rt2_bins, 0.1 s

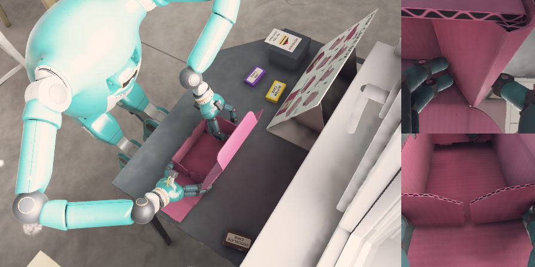R 499 -158 24, 8 87 -50, 100 -8 1, 126, tips 0 -75 144, 12 73 146, -12 72 146. L 536 34 45, 58 -4 -82, 6 100 0, 38, tips 0 27 145, 12 -31 146, -12 -26 146. Base. Camera 916 -528 1185, -35 38 -86, 84 53 -11

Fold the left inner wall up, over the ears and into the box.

0 128 128 128 128 128 128 20 128 128 128 128 128 128 128 128 128 130 129 126 129 116 128 193 128 127 128 128 129 128 128 129 128 128 128 128
